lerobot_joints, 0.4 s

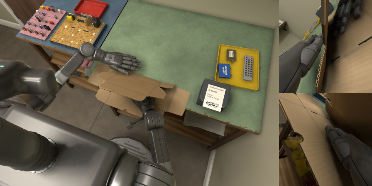R joints -7 16 -26 115 23 -44 -16, 364 -32 735, 26 23 -94, 70 62 35, 29, tips 56 104 74, 27 143 98, 4 154 102, -18 144 98, -40 123 85. L joints 29 24 -25 80 83 -67 -76, 497 106 774, 19 -33 -93, -10 93 -35, 29, tips 55 -104 74, 27 -143 97, 4 -153 102, -18 -144 97, -40 -121 88. Torso joints 288. Base. Camera 43 -228 1621, 37 22 -90, 36 -93 -7
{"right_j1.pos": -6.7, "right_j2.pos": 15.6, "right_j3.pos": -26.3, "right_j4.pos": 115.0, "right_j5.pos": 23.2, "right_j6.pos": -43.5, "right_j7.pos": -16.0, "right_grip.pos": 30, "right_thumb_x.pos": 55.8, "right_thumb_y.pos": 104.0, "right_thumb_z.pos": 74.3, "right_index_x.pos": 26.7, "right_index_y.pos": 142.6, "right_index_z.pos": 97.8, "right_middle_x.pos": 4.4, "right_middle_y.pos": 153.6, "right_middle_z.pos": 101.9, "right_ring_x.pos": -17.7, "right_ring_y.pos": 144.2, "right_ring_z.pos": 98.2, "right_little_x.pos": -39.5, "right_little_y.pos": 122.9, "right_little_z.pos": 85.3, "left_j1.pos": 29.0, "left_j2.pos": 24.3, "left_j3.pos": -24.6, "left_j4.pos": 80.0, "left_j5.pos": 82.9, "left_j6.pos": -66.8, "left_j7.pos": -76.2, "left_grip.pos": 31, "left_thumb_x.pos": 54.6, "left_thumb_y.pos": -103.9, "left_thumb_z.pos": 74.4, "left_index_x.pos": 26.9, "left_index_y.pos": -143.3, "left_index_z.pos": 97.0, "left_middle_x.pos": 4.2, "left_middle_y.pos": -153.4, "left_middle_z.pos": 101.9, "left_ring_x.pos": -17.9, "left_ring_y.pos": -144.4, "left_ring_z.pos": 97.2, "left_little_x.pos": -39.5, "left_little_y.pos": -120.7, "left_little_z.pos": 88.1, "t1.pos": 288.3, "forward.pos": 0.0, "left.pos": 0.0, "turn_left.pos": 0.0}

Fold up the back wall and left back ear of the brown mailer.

{"right_j1.pos": -5.7, "right_j2.pos": 14.6, "right_j3.pos": -26.3, "right_j4.pos": 113.7, "right_j5.pos": 21.6, "right_j6.pos": -47.9, "right_j7.pos": -15.0, "right_grip.pos": 15, "right_thumb_x.pos": 55.8, "right_thumb_y.pos": 104.1, "right_thumb_z.pos": 74.2, "right_index_x.pos": 24.8, "right_index_y.pos": 136.3, "right_index_z.pos": 103.7, "right_middle_x.pos": 5.2, "right_middle_y.pos": 143.6, "right_middle_z.pos": 112.3, "right_ring_x.pos": -18.7, "right_ring_y.pos": 141.1, "right_ring_z.pos": 101.3, "right_little_x.pos": -39.7, "right_little_y.pos": 122.8, "right_little_z.pos": 85.8, "left_j1.pos": 30.9, "left_j2.pos": 23.6, "left_j3.pos": -25.2, "left_j4.pos": 77.1, "left_j5.pos": 83.5, "left_j6.pos": -68.4, "left_j7.pos": -77.5, "left_grip.pos": 35, "left_thumb_x.pos": 63.9, "left_thumb_y.pos": -98.7, "left_thumb_z.pos": 75.8, "left_index_x.pos": 27.2, "left_index_y.pos": -143.3, "left_index_z.pos": 96.9, "left_middle_x.pos": 4.1, "left_middle_y.pos": -152.8, "left_middle_z.pos": 102.2, "left_ring_x.pos": -17.9, "left_ring_y.pos": -144.4, "left_ring_z.pos": 97.2, "left_little_x.pos": -39.9, "left_little_y.pos": -122.4, "left_little_z.pos": 86.0, "t1.pos": 287.7, "forward.pos": -0.1, "left.pos": 0.0, "turn_left.pos": 0.0}
